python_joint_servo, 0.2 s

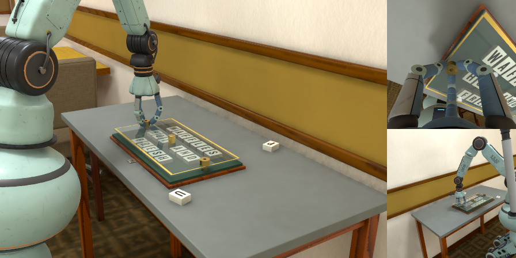R joints -15 26 117 -6 28 118, 394 108 48, 0 -1 -100, -14 -99 1, 21, tips 0 -18 147, 16 10 146, -16 9 146. Torso joints 240. Base. Camera -435 -941 498, 66 67 -34, 71 -71 0
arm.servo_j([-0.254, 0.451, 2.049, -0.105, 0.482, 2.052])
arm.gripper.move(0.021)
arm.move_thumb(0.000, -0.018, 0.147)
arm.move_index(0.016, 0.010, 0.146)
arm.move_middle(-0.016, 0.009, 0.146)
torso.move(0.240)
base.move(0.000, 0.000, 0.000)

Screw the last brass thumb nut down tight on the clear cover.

arm.servo_j([-0.253, 0.450, 2.046, -0.102, 0.490, 2.569])
arm.gripper.move(0.006)
arm.move_thumb(0.000, -0.013, 0.145)
arm.move_index(0.011, 0.006, 0.144)
arm.move_middle(-0.010, 0.005, 0.144)
